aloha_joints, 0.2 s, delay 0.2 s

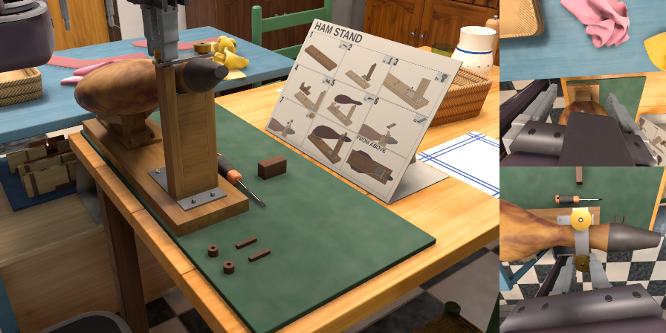R joints 4 -1 32 131 1 18 166, 287 -203 1084, 0 0 -100, 16 -99 0, 27. L joints 28 20 33 113 0 14 48, 325 332 1017, 0 0 -100, 97 -24 0, 94. Torso joints 854. Base. Camera -22 -930 1310, 47 73 -50, 84 -55 -1
[0.496, 0.341, 0.582, 1.970, -0.006, 0.252, 0.833, 1.00, 0.069, -0.022, 0.564, 2.281, 0.011, 0.318, 2.901, 0.29, 0.854, 0.000, 0.000, 0.000]

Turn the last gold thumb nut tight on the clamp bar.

[0.496, 0.341, 0.582, 1.970, -0.005, 0.251, 0.833, 1.00, 0.069, -0.022, 0.563, 2.281, 0.010, 0.320, 2.902, 0.40, 0.854, 0.000, 0.000, 0.000]
